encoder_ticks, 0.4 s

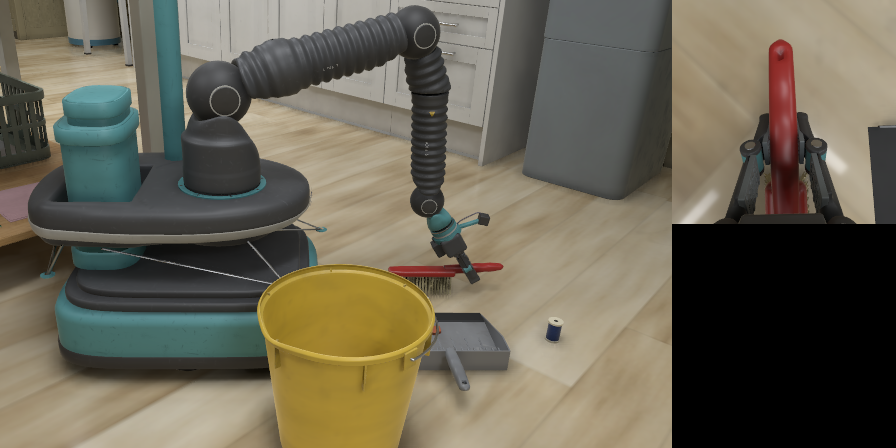R joints -17 69 106 20 -29 -3, 644 140 47, 56 0 -83, 0 -100 0, 20. Torso joints 50. Camera 205 -1216 798, 7 91 -42, 100 -5 4
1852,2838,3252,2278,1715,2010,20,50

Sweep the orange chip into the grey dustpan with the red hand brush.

1852,2838,3252,2278,1715,2010,60,50
